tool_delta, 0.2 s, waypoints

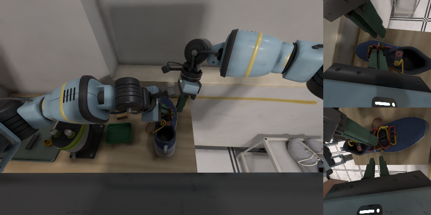R 69 411 300, -20 93 -31, -1 32 95, 14. L 14 420 293, 47 81 35, -2 40 -92, 4. Base. Head 0 54. Camera 1351, 0 81 59, 100 0 0

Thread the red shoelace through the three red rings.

R490498498494517497500 L498503498487496496496 B500500500
